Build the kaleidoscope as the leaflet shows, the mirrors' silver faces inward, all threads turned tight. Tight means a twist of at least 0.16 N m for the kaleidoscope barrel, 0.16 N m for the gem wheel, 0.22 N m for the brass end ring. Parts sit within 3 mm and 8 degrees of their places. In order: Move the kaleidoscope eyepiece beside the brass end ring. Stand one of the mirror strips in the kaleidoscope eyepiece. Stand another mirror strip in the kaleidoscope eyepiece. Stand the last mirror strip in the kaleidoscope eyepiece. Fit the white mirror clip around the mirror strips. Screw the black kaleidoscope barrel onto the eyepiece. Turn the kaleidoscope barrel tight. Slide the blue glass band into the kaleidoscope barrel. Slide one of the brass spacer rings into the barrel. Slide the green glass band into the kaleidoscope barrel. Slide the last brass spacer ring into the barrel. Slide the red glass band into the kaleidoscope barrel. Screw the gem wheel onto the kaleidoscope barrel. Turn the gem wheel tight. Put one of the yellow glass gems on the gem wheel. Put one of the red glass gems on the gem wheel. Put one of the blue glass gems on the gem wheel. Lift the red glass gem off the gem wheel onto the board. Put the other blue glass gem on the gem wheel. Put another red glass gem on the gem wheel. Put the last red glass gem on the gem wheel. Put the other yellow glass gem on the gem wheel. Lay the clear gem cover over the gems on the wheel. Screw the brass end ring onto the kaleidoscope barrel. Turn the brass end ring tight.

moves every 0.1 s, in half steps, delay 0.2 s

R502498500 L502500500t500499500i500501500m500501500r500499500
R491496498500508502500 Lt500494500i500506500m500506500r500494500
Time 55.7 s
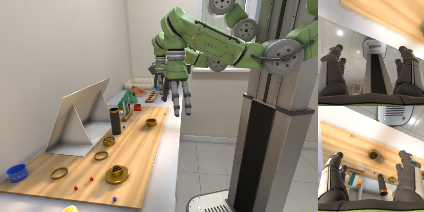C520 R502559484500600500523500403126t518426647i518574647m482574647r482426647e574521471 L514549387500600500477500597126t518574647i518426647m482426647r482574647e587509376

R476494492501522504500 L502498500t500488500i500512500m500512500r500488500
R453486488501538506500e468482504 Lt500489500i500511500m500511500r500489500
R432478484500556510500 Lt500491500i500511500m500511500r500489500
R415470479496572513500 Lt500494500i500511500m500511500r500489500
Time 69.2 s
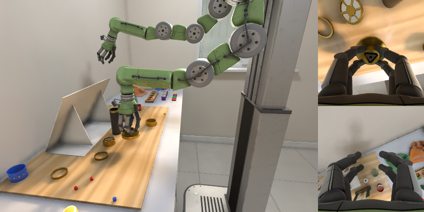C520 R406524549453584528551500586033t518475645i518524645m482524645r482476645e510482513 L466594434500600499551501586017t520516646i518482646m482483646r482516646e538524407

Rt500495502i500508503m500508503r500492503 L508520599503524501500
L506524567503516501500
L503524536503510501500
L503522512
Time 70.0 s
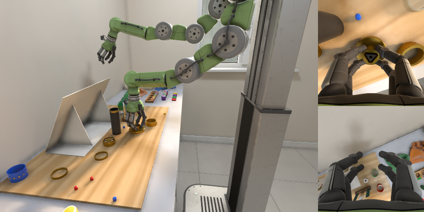C520 R406524549453584528551500586037t518474647i518526647m482526647r482474647e510482513 L468604457500600500568500574017t519516646i518482646m482483646r482516646e532523418

Li501537479m501536479r501465480
R505498497502498499500t500503500i500497500m500497500r500503500 L502498499t499481491i501529486m501529486r501472486
R517502489505488492500t500508500i500494500m500494500r500506500 Lt500493497i500511496m500510496r500490496
R532510480508476486500 L501494497t500501500i500499500m500499500r500501500
R549526469514460477500t500505500i500494500m500494500r500506500 Lt500501500i500499500m500499500
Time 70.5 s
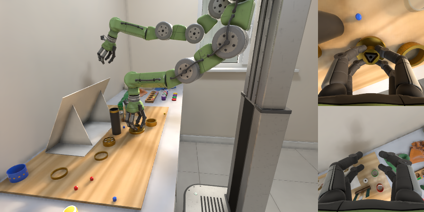C520 R406524549454584528550499587034t518475647i518525647m482525647r482475647e510482512 L467604457500600500568500574018t519516646i518482646m482483646r482517646e532523418

R562542459518444468500t500504500i500494500m500494500r500506500 Lt500501500i500499500m500499500r500501500
R570556454519428462500t500507497i500488496m500488496r500512496 Lt500501500i500499500m500498500r500501500
R575564453517418459500t500502500i500498500m500498500r500502500 L503496498t499505500i500495500m500495500r500505500
R573566454514412458500t500499501 L503484498t499511500i500490500m500489500r500510500
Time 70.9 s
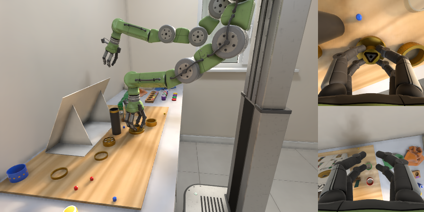C520 R417531542462590523516482597018t518483646i518517647m482517647r482483647e516489510 L467604457500600500568500574024t520519646i518479646m482480646r482520646e532523418

R570568454511410460500 L503470498t499510500m500491500r500510500
R570570454507408462500i500501500m500501500r500499500 L502462492500498500500t500505500i500495500m500495500r500506500
R573570454504408465500 L503462482500496500500t500501500i500499500r500502500
R573568454500410469500 L502456461500490500500
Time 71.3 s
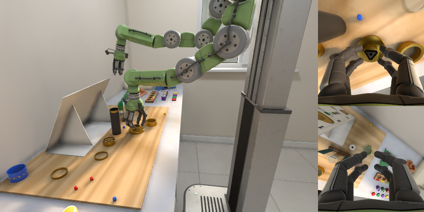C520 R433546532478597512448478582016t518484647i518516647m482516647r482484647e522496507 L467600457500600500567500574043t519529646i518471647m482471647r482529646e533523417

R568568455496416474500e520540490 L502446442500486500500
R558558461493432478500 L502434423499482498500
R547544470495450484500 L501424412499476498500
R529534482496472490500 L500420406499472498500
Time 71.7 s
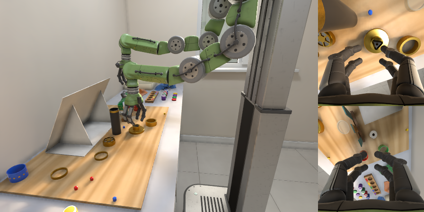C520 R448562522494600503406494532016t518484647i518516646m482516646r482484646e528504505 L467589447500600500561500579043t519530646i518470647m482470647r482530646e537521411

R512526493498488497500 L501420403499472498500
R503514498 L501420400499472498500
L500422398497472499500
L500424398497472499500
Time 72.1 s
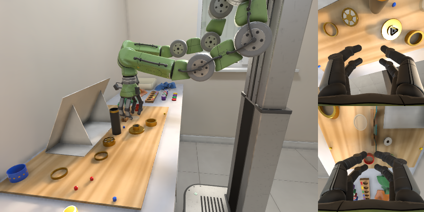C520 R453569519500600500401500514016t518484647i518516646m482516646r482484646e529506505 L467572427500600501544499590043t519530646i518470647m482470647r482530646e542517404

L501428400499472498500
L503442411499476498500
L503458425498482497500
L500476443497488499500
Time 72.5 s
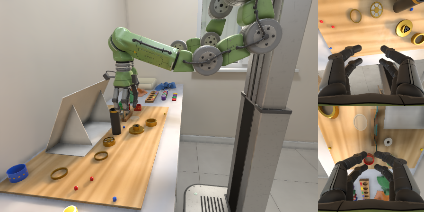C520 R453569519500600500401500514016t518484647i518516646m482516646r482484646e529506505 L467556406499600501524499597043t519530646i518470647m482470647r482530646e542510398

L500490462497492499500
L503498482
hold
hold
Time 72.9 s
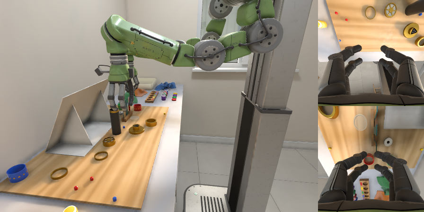C520 R453569519500600500401500514016t518484647i518516646m482516646r482484646e529506505 L467551395500600500516500599043t519530646i518470647m482470647r482530646e542508397

hold
hold
L502498499
hold
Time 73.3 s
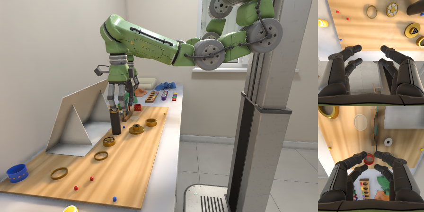C520 R453569519500600500401500514016t518484647i518516646m482516646r482484646e529506505 L467551394500600500516500599043t519530646i518470647m482470647r482530646e542508397

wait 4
R501498502
hold
hold
hold
R496510500
R489522502
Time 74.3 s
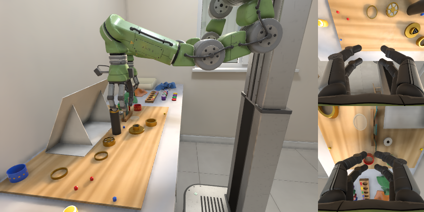C520 R452569519500600500401500514016t518484647i518516646m482516646r482484646e529506505 L467551395500600500516500599043t519530646i518470647m482470647r482530646e542508397

R483528503
R483530503
R491528501
R500524500t500503500i500498500m500498500r500502500
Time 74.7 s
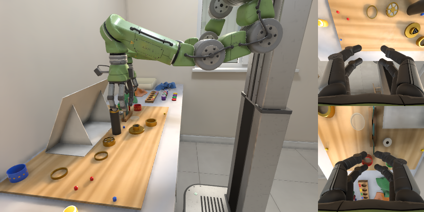C520 R449574520500600500401500514016t518484647i518516646m482516646r482484646e525506505 L467551394500600500516500599043t519530646i518470647m482470647r482530646e542508397

R503518501t500505500i500496500m500496500r500504500
R503514501t500505500i500496500m500496500r500504500
R503510498t500505500i500496500m500496500r500504500
R502502499500500500500t500505500i500496500m500496500r500504500
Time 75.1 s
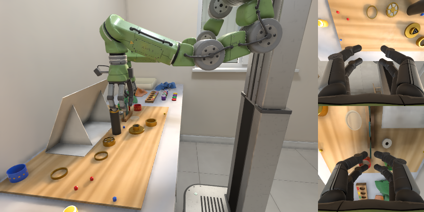C520 R448579520500600500401500514010t518488647i518513646m482513646r482487646e524507506 L467551395500600500516500599043t519530646i518470647m482470647r482530646e542508397

Rt500505500i500496500m500496500r500504500
Rt500505500i500496500m500496500r500504500
Rt500501500i500501500m500495500r500505500
Rt500502499i500498499m500499500r500501500
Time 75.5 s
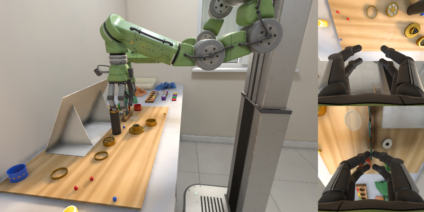C520 R448580520500600500401500514001t518493647i518510647m482509646r482491646e524507506 L467551395500600500516500599043t519530646i518470647m482470647r482530646e542508397

Rt500505497i500492496m500495497r500505497
Rt500509495i500486494m500490494r500510494
R503490501t500511495i500484493m500487493r500513493
R503480501
